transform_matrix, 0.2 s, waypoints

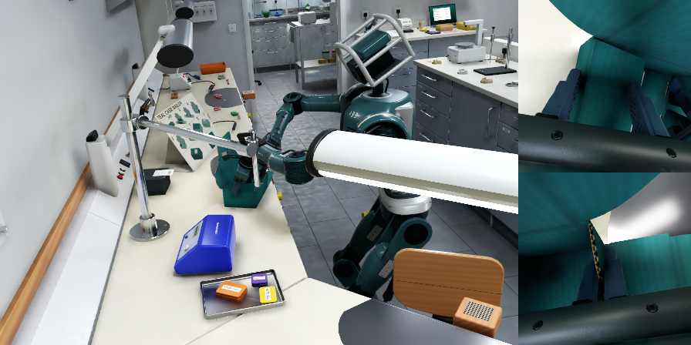R 555 -102 898, 63 -8 -78, -12 -99 0, 2. L 558 64 956, 43 -30 -85, -17 -95 25, 52. Base. Camera 300 1735 1715, 9 -92 -39, -99 -6 -8
right matrix: 0.769 -0.125 0.627 0.555 -0.099 -0.992 -0.077 -0.102 0.632 -0.003 -0.775 0.898; gripper: 0.002
left matrix: 0.889 -0.168 0.426 0.558 -0.035 -0.952 -0.303 0.064 0.457 0.255 -0.852 0.956; gripper: 0.052
base: 0.000 0.000 0.000

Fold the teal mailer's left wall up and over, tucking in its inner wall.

right matrix: 0.769 -0.124 0.628 0.554 -0.098 -0.992 -0.075 -0.102 0.632 -0.004 -0.775 0.892; gripper: 0.000
left matrix: 0.862 -0.172 0.477 0.564 -0.069 -0.972 -0.224 0.059 0.503 0.160 -0.850 0.937
